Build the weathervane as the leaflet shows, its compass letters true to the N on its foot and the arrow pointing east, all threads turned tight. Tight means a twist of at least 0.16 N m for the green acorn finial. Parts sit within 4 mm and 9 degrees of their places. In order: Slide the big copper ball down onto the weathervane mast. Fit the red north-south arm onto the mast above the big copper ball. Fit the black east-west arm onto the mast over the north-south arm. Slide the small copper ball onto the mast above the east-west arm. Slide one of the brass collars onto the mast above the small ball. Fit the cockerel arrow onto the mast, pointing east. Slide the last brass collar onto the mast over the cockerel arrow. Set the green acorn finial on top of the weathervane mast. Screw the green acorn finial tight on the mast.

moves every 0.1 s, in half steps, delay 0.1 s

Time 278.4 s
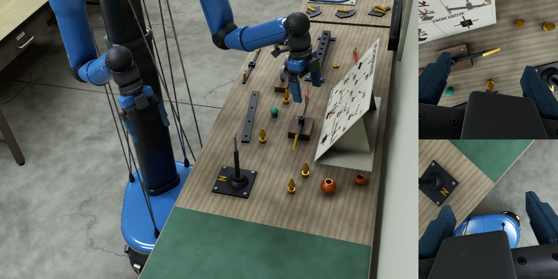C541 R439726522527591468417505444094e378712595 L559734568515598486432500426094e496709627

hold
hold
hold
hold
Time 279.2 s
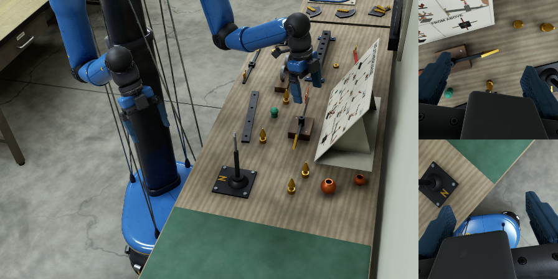C541 R439726522527591468417505444094e379712595 L559734568515598486432500426094e496709626

hold
R498502501 L498500501
R500510500e500510500 L500510500e500510500
R502522499e502524499 L502524499e500524500
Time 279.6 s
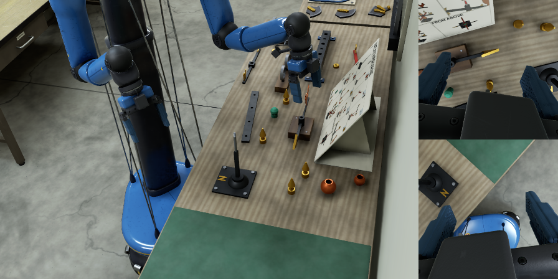C541 R439726522528590468417505444094e378712595 L559734568515598486432500426094e496709626

R500536500e502536499 L500536500e500536500
R500546500e497540502 L500546500e498542501
R500550500e497540505 L500552500e497542502
R500546500e497540502 L500546500e498540501
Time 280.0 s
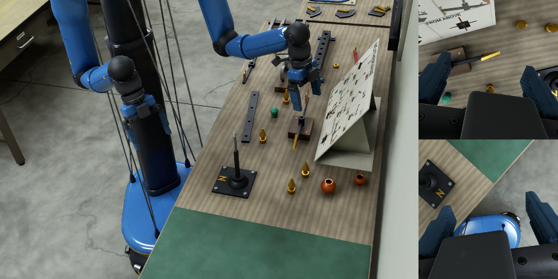C541 R439735522527591468417505444094e378719595 L559744568515598486432500426094e496716626

R498540501e500540500 L498538501e500540500
R500538500e500540500 L500536500e500540500
R500538500e500540500 L500538500e500540500
R500538500e500540500 L500538500e500540500
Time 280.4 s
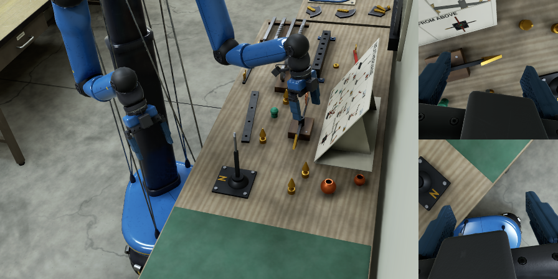C541 R439745522528591468417505444094e378728596 L559753568515598486432500426094e496725626

R500538500e500540500 L500538500e500540500
R500540500e500540500 L500538500e500540500
R500538500e502540499 L500538500e500540500
R500536500e502540499 L500538500e500540500
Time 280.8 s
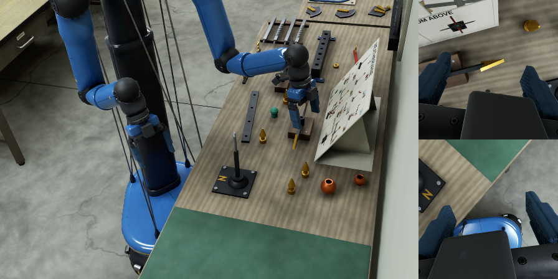C541 R439754522527591468417505444094e378736596 L559762568515598486432500426094e496734626

R500536500e502540499 L500536500e502540499
R500530500e503542495 L500530500e503540498
R500518500e503532495 L500518500e503530498
hold
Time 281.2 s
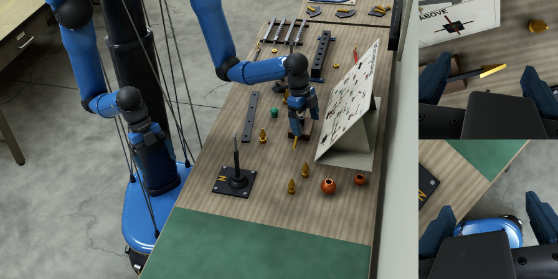C541 R439761522528591468417505444094e378745595 L559769568515598486432500426094e496742626

hold
hold
hold
hold
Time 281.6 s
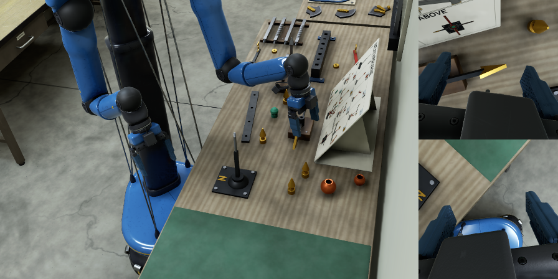C541 R439761522528590468417505444094e379747595 L559769568515598486432500426094e496744626

L500504474500500500484
L499506444500502500500
L495504420500504500500
L489502406500504500500
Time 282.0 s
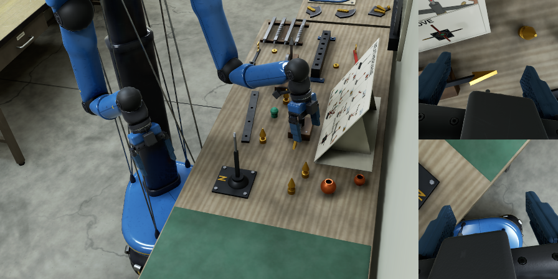C541 R439761522527591468417505444094e379747595 L559770560515598486432500427094e498743623

L497504400500506500500
L510510403500506500500
L530520409497506500500
L546528420497506500500
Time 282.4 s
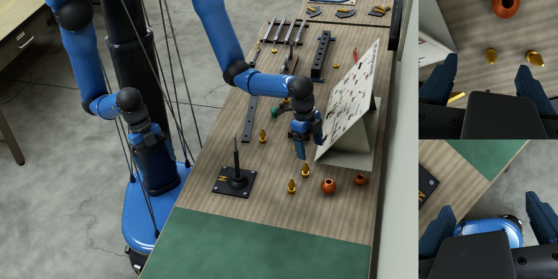C541 R439761522527591468417505444094e379747595 L560772539514598486429500430078e504737610

L553534432
L551536442499504498500
L539530456
L523520471
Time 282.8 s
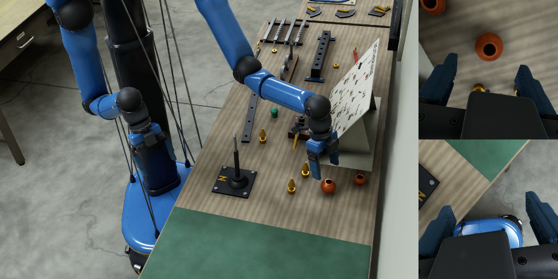C541 R439761522527591468417505444094e379747595 L570779524514598485426500432078e512727598

L512510486
hold
hold
hold
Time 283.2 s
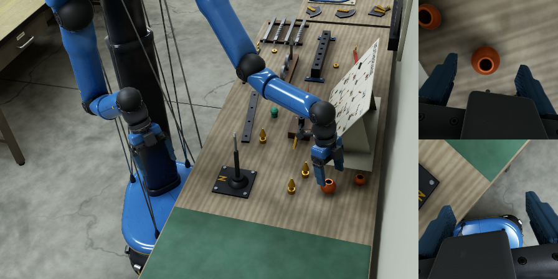C541 R439761522527591468417505444094e379747595 L572781521514598485426500432078e515723594

L500524503500500500492
L499548506
L499558506
L500556503
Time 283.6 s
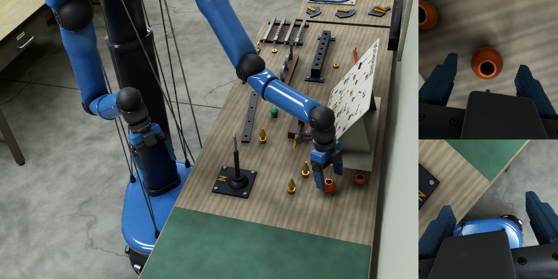C541 R439761522527591468417505444094e379747595 L572788522514598485426500432078e515723594

L498542501
L498526501
L500512500
hold
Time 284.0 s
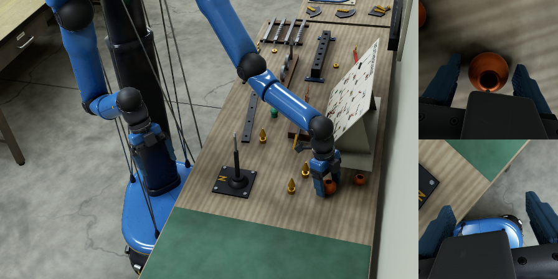C541 R439761522527591468417505444094e379747595 L572797523514598485426500432070e516722593

hold
L500500500500502500460
L500500500500502500460
L500498500500500500460
L500498500500500500460
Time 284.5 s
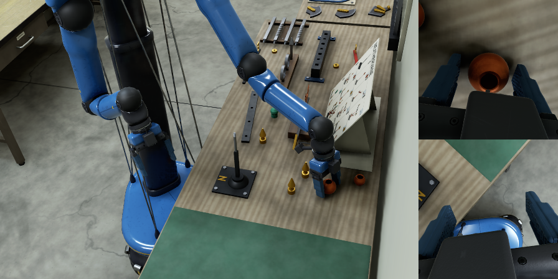C541 R439761522527591468417505444094e379747595 L572797522514598485426500433067e516722593

L500500500500500500460
L500500500500500500490
L500500500500500500490
L500500500500500500490
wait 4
L496470498500502500500
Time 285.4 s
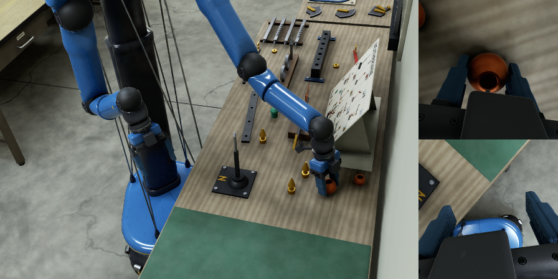C541 R439761522527591468417505444094e379747595 L572797522514598485426500433050e516721593

L486442496500506500500
L464424487500512500500
L441420478500516500500
L427422469500520500500
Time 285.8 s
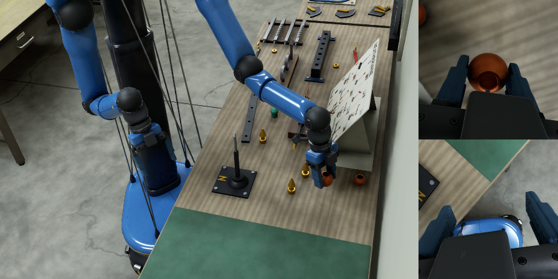C541 R439761522527591468417505444094e379747595 L567784520513598483422500438050e513725595

L420432464500522500500
L415442460500522500500
L412448457501522502500
L410450457501522502500
